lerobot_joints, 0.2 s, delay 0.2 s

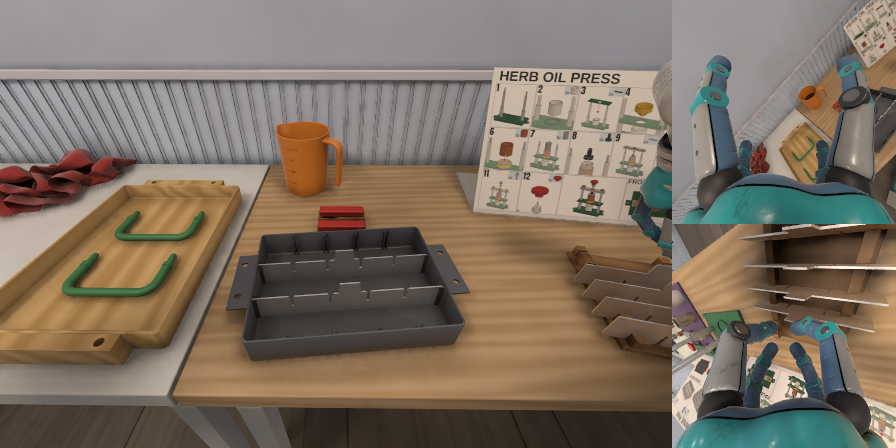R joints 28 89 -62 110 66 -83 27, 257 -570 113, -28 -40 -88, 94 9 -34, 24, tips 0 -19 123, 19 0 123, 0 19 123, -19 0 123. L joints 64 63 -15 135 -108 68 -39, 418 135 588, 69 -67 -29, -65 -74 16, 126, tips 0 73 123, 73 0 123, 0 -73 123, -73 0 123. Torso joints 556. Base. Head -20 38. Camera 157 -30 363, 74 -27 -62, -34 -94 0
{"right_j1.pos": 28.2, "right_j2.pos": 88.9, "right_j3.pos": -62.2, "right_j4.pos": 110.1, "right_j5.pos": 66.3, "right_j6.pos": -83.5, "right_j7.pos": 26.7, "right_grip.pos": 19, "right_thumb_x.pos": 0.0, "right_thumb_y.pos": -18.7, "right_thumb_z.pos": 123.0, "right_index_x.pos": 18.7, "right_index_y.pos": 0.0, "right_index_z.pos": 122.9, "right_middle_x.pos": 0.0, "right_middle_y.pos": 18.7, "right_middle_z.pos": 122.7, "right_ring_x.pos": -19.2, "right_ring_y.pos": 0.0, "right_ring_z.pos": 123.1, "left_j1.pos": 63.7, "left_j2.pos": 62.8, "left_j3.pos": -14.7, "left_j4.pos": 134.8, "left_j5.pos": -108.4, "left_j6.pos": 67.7, "left_j7.pos": -39.3, "left_grip.pos": 100, "left_thumb_x.pos": 0.0, "left_thumb_y.pos": 72.7, "left_thumb_z.pos": 123.1, "left_index_x.pos": 72.8, "left_index_y.pos": 0.0, "left_index_z.pos": 123.1, "left_middle_x.pos": 0.0, "left_middle_y.pos": -72.8, "left_middle_z.pos": 123.1, "left_ring_x.pos": -72.8, "left_ring_y.pos": 0.0, "left_ring_z.pos": 123.1, "t1.pos": 556.2, "forward.pos": 0.0, "left.pos": 0.0, "turn_left.pos": 0.0, "pan.pos": -20.0, "tilt.pos": 38.1}

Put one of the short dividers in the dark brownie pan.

{"right_j1.pos": 29.0, "right_j2.pos": 87.4, "right_j3.pos": -66.0, "right_j4.pos": 107.8, "right_j5.pos": 63.9, "right_j6.pos": -81.4, "right_j7.pos": 25.6, "right_grip.pos": 19, "right_thumb_x.pos": 0.0, "right_thumb_y.pos": -18.9, "right_thumb_z.pos": 122.7, "right_index_x.pos": 19.3, "right_index_y.pos": 0.0, "right_index_z.pos": 122.6, "right_middle_x.pos": 0.0, "right_middle_y.pos": 18.6, "right_middle_z.pos": 122.8, "right_ring_x.pos": -19.4, "right_ring_y.pos": 0.0, "right_ring_z.pos": 123.2, "left_j1.pos": 63.6, "left_j2.pos": 62.8, "left_j3.pos": -14.8, "left_j4.pos": 135.0, "left_j5.pos": -108.5, "left_j6.pos": 67.7, "left_j7.pos": -39.2, "left_grip.pos": 100, "left_thumb_x.pos": 0.0, "left_thumb_y.pos": 72.7, "left_thumb_z.pos": 123.1, "left_index_x.pos": 72.8, "left_index_y.pos": 0.0, "left_index_z.pos": 123.1, "left_middle_x.pos": 0.0, "left_middle_y.pos": -72.8, "left_middle_z.pos": 123.1, "left_ring_x.pos": -72.8, "left_ring_y.pos": 0.0, "left_ring_z.pos": 123.1, "t1.pos": 557.0, "forward.pos": 0.0, "left.pos": 0.0, "turn_left.pos": 0.0, "pan.pos": -19.9, "tilt.pos": 38.0}
